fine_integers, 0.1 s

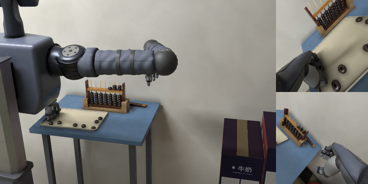R 497 -380 1077, 0 0 -100, 95 30 0, 33, tips 15 23 125, 21 71 125, 4 71 126, -12 72 122, -28 73 109. L 400 108 849, 0 0 -100, -99 12 0, 11, tips 17 -29 106, 17 -66 107, 7 -44 74, -10 -40 66, -21 -39 59. Camera -1049 -842 1707, 87 29 -39, 31 -95 -2
49698,-37970,107685,18568,25337,-10,3327,1466,2263,12467,2097,7081,12532,384,7099,12551,-1200,7231,12185,-2778,7327,10907,39993,10799,84900,20877,-23447,50,1135,1732,-2856,10594,1748,-6579,10695,668,-4404,7367,-976,-4013,6600,-2104,-3948,5949

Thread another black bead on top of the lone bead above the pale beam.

49717,-37986,107686,18572,25339,-8,3319,1478,2264,12471,2094,7086,12530,387,7068,12539,-1198,7237,12182,-2773,7325,10908,39859,10826,84689,20883,-23455,-89,866,1787,-3039,10586,1748,-6309,10771,668,-4405,7378,-979,-4012,6512,-2083,-3950,5964
